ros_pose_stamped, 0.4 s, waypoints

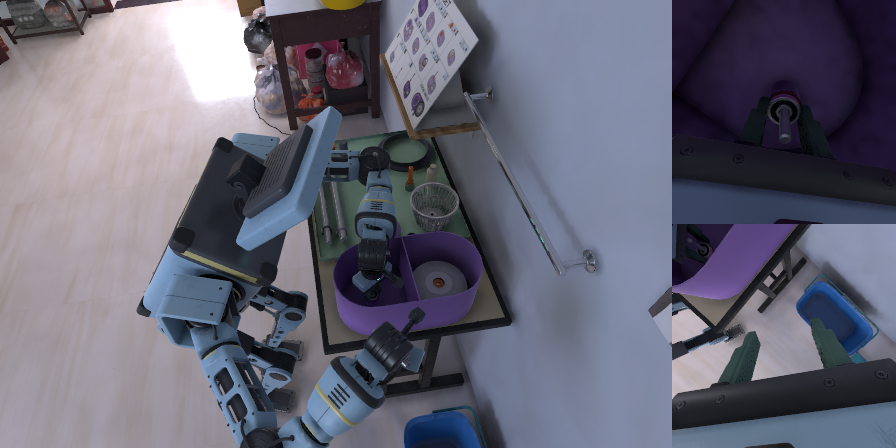R 524 -257 967, 12 35 -93, 95 -32 0, 60. L 433 2 777, -1 -1 -100, -65 -76 1, 34. Base. Camera 511 -683 1959, -15 62 -77, 99 14 -7
right_pose: {position: {x: 0.5236, y: -0.2572, z: 0.9670}, orientation: {x: -0.798, y: -0.572, z: -0.152, w: 0.111}}
right_gripper: {position: 0.0601}
left_pose: {position: {x: 0.4330, y: 0.0020, z: 0.7772}, orientation: {x: 0.937, y: -0.349, z: -0.002, w: 0.006}}
left_gripper: {position: 0.0341}
base: {forward: 0.0000, left: 0.0000, turn_left: 0.000}

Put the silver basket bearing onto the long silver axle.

right_pose: {position: {x: 0.5234, y: -0.2570, z: 0.9671}, orientation: {x: -0.798, y: -0.572, z: -0.152, w: 0.111}}
left_pose: {position: {x: 0.4329, y: 0.0021, z: 0.7772}, orientation: {x: 0.937, y: -0.349, z: -0.003, w: 0.006}}
left_gripper: {position: 0.0481}
base: {forward: -0.0001, left: 0.0000, turn_left: 0.000}
